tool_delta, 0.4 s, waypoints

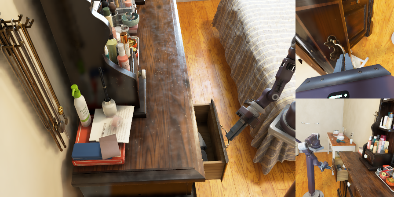R 306 1065 737, -68 59 -43, 65 76 1, 7. Camera 1146, -5 73 68, 100 7 0

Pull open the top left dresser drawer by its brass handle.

R478550451497500501493
